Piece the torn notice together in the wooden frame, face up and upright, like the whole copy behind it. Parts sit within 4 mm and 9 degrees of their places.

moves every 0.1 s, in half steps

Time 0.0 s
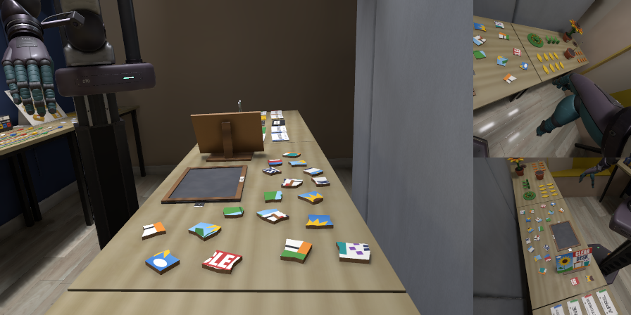C515 R408510413500600500547500412096t515488623i521606624m504606625r487607622l472604602e400384482

R498498502
Rm500498500
Ri498500500m500481499r500489501l500498501
Ri496500500m500456485r500458494l502476507
R500500502i495500500m502445462r502437467l506446496
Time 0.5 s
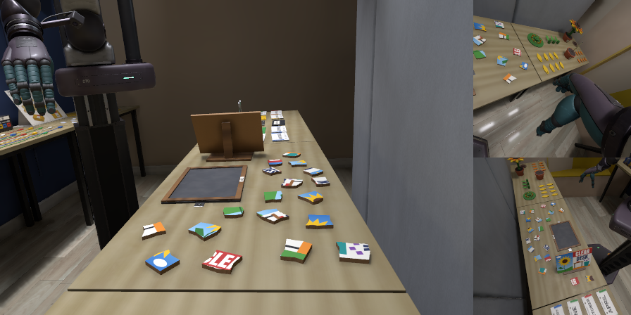C515 R408509413500600500547500412096t515488623i520606624m504594625r487599622l472602603e400384482

Rm502459456r503449447l507439468
Ri498500500m502482469r502477457l505461455
Rl501489465
Rm500499494l500500486
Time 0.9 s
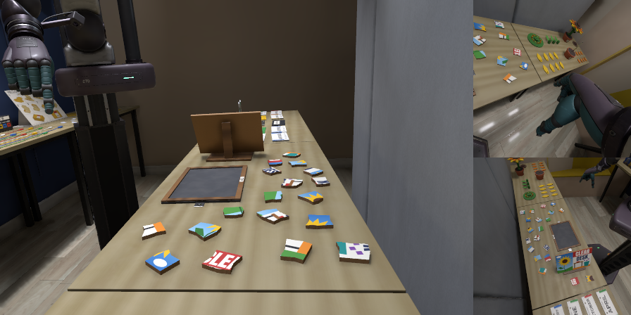C515 R408510413500600500547500412071t515488623i516605624m506543579r490539571l479538566e400384482

Rm500500495r500500498l501500496
Rr500500498l501500498 B500499503
Rr500500498l501500498 B502497510
Rr500500498 B504495520
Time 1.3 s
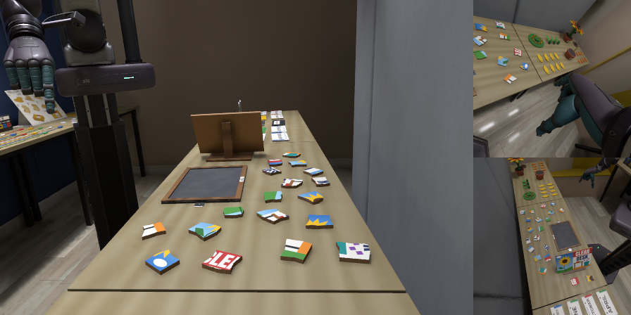C515 R409510413500600500548500412072t515488623i515605624m506543574r490539569l479538562e401384482

Rl500500499 B506492530
Rr500500498 B508490540
Rr500501499l500501499 B509487549
Rr500501499 B511485557
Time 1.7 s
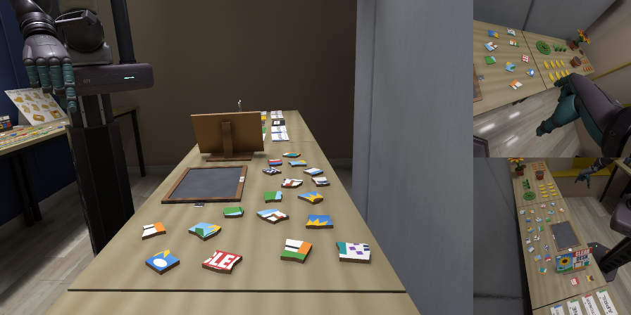C515 R420510412500600500558500418072t515488623i515605624m506543574r490539567l479538560e404384479

B512484564
B514482570
B515481575
B516480579
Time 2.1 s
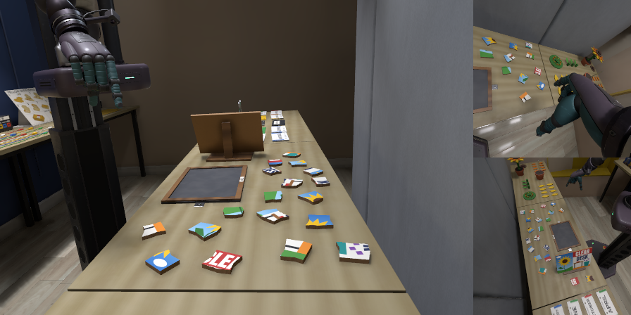C515 R438510413500600500573500432072t515488623i515605624m506543574r490540567l479539560e409384476

B517480582
B517479583
B516479582
B516480581
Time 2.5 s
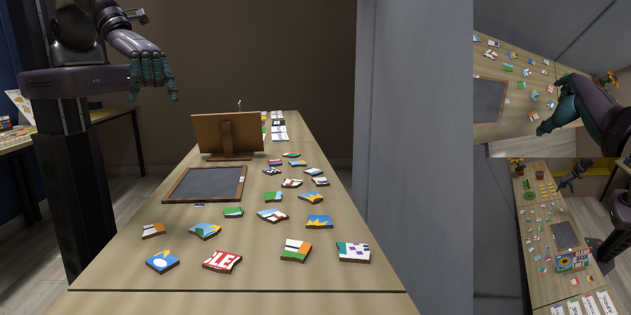C515 R461510420500600500587500451072t515488623i515605624m506543574r490540567l479539560e417384474

B516481579
B515481575
B514482569
B512484563
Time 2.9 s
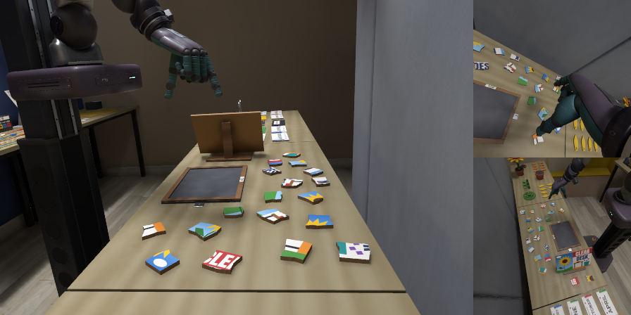C515 R479510430500600500596500472072t515488623i515605624m506543574r490540567l479539560e425384474

B511486556
B509488548
B507490538
B505493529
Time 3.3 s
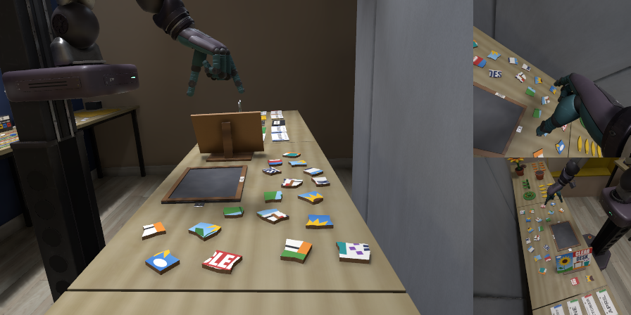C515 R489510439500600500599500486072t515488623i515605624m506543574r490540567l479539560e429384475

B504495519
B502498509
hold
hold
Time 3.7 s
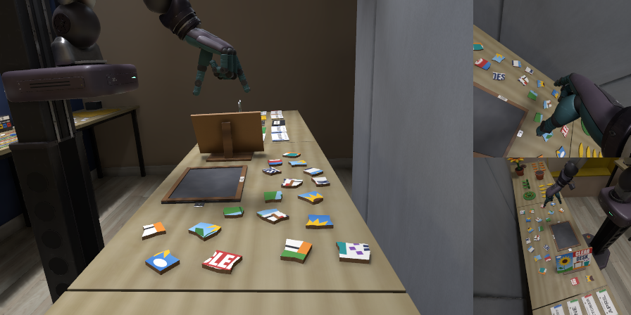C515 R492510442500600500599500489072t515488623i515605624m506543574r490540567l479539560e430384475

hold
hold
R490518479500520500500t500503501i500497501
R481540457500542500500t500512501i500489501
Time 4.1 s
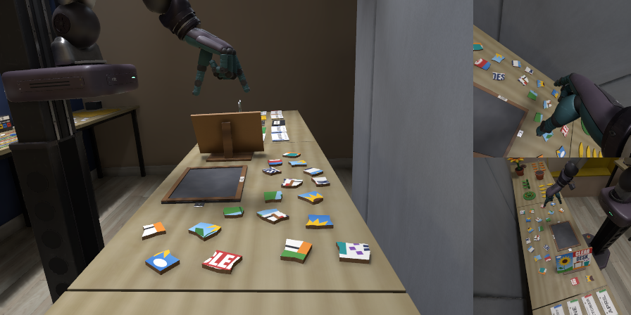C515 R492510441500600500599500487071t515488623i515605624m506543574r490540567l479539560e431384475

R467570427500570500500i500489501e589544515
R461588408500588500500t500511500i500487497e622570531
R454598392498600500500t500509496i500487489e643594537
R453602385498606500500t500511489i500487483e642614533
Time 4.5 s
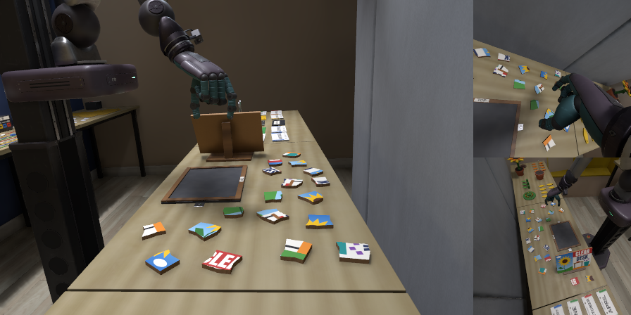C515 R486524428500600501583501444047t515503624i516586621m506543574r490540567l479539560e448394478

R450602383498608500500t500512483i499496492e632626523
R450604383498608502500t500507488i500497493
R452604383498610502500t500506499i501493497m500500499r500500499l500500499
R451606385498610500500t500499501i501498497m500500501l500500499
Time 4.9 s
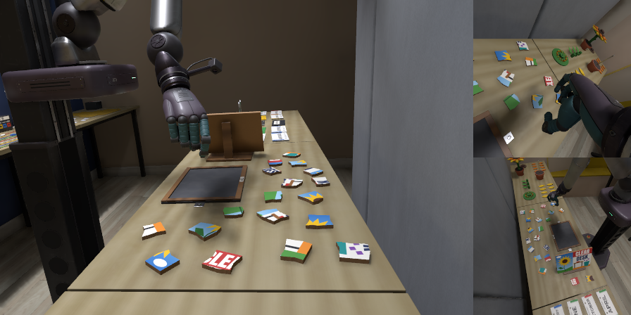C515 R478541408499600501534501406030t516515610i516577609m506543574r490540566l479539560e469415479

R451608385498610500500t500504498i500497500m501500500
R451608387498610500500t500499496i500503500m500500501l500500501
R453606387498608500500l500500501
R456600394498602500500t500498499
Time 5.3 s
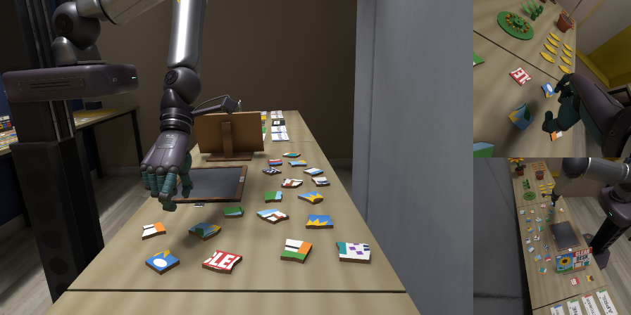C515 R470560388500600501470501405030t516516608i516578608m506543574r490540566l478539560e480440471

R462586410500588500500
R468568430500570500500
R479544455500546502500
R487524475500526502500
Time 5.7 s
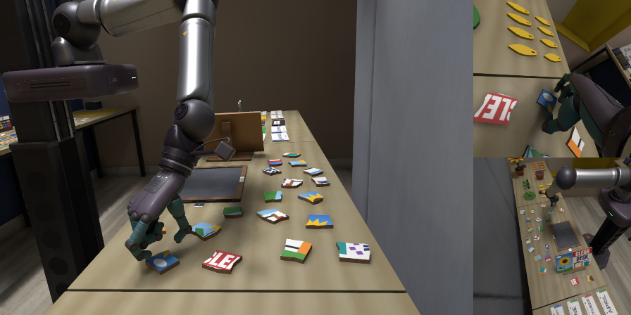C515 R464573375500600500431500428031t516515608i516578608m506543575r490540566l478539560e481459460

R494510489500512500500
hold
hold
hold
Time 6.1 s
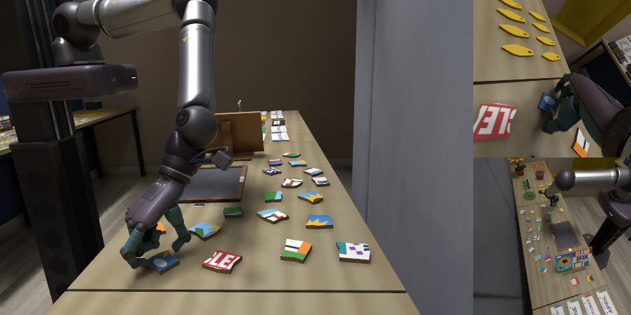C515 R464574373500600500427500431031t516515608i516578608m506543575r490540566l478539560e480461458

hold
hold
hold
R498496502
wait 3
R497510503
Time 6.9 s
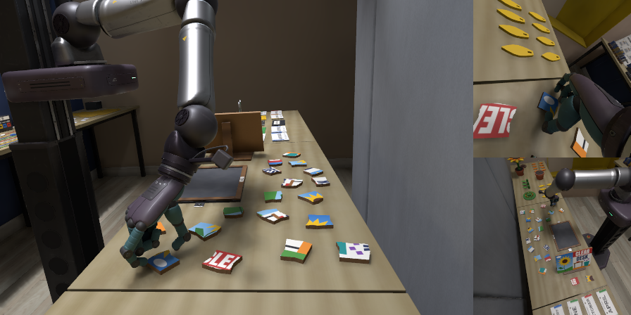C515 R464574373500600500427500431031t516515608i516578608m506543575r490540566l478539560e480461458

R497520505
R499528506
R499526504
R498518502
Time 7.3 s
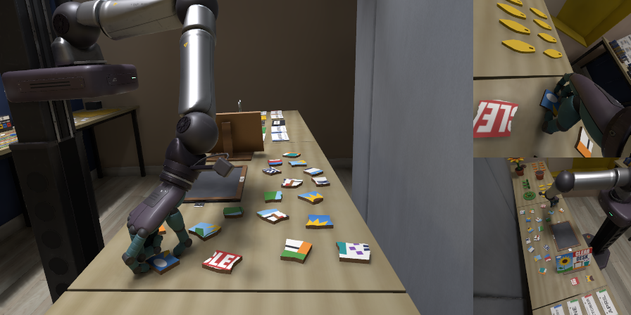C515 R464578374500600500427500431031t516515607i516578608m506543575r490540566l478539560e480464458

hold
hold
R498500500
R500492500500500502500t501504499i501495500
R500490500i500495500
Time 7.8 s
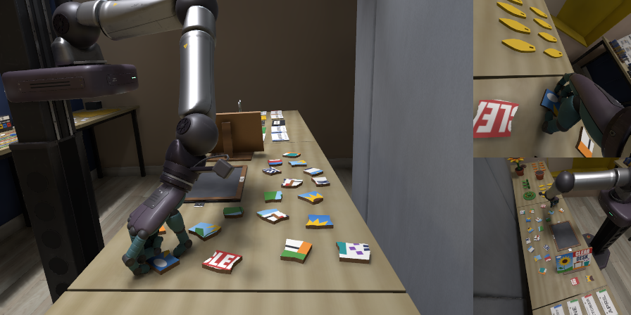C515 R464578374500600500427500431030t516516607i516578608m506543575r490540566l478539560e480464458

Ri500495500
Rt500505500i500495500
Rt500504500i500495500
Ri501495500
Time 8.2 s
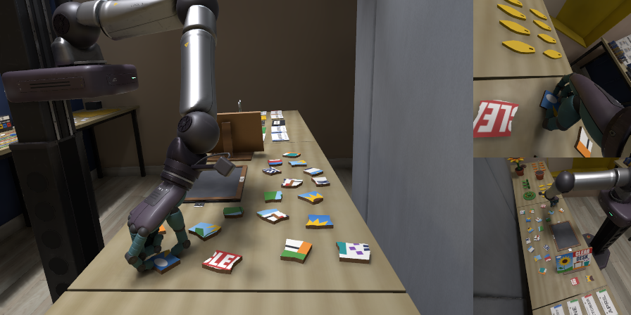C515 R464577374499600500427500431021t516521607i517571608m506543575r490540566l478539560e480464459

Rt500498500i500499500
Rt500501499i500497498m500500499l501500499
Rt500504499i501495498m500500497r500500497l501500497
hold
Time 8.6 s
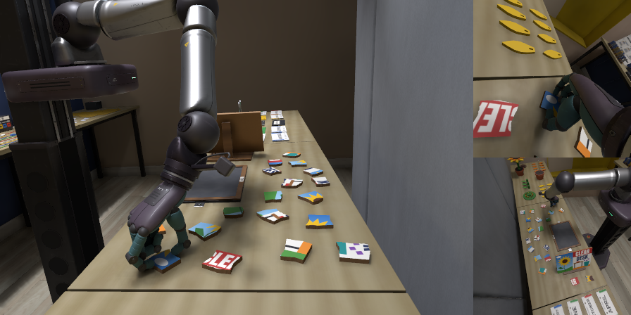C515 R464577374499600500427500431021t516521607i517570607m506543573r490540565l479539559e480464459

Rt500506498i501493498m500500497r500500497l501500497
Ri501492497m500500497r500500497l501500497
Rt500507498i501491497m500500497
Rm500500497r500500497l500500498
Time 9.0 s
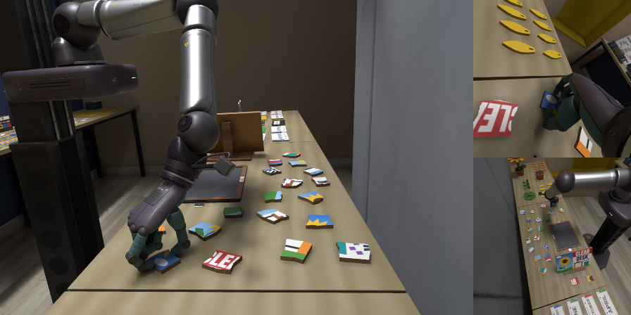C515 R464577374500600500427500431021t516521607i517570608m506543569r490540561l479539555e480464459

Rm500500497r500501497l500500498
hold
Rm500500497r500501498l500501498
R499492504500498500500
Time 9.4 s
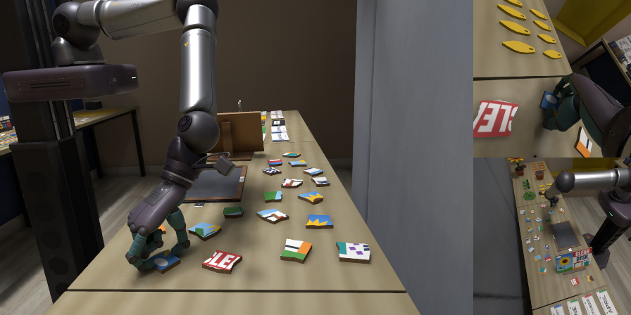C515 R464577374500600500427500431021t516521607i517570608m506543565r490541558l479540552e480464459

R500480508500496500500
R507466532500484500500m500501498r500501499l500501499
R516460569500464500500
R527464610500442500500
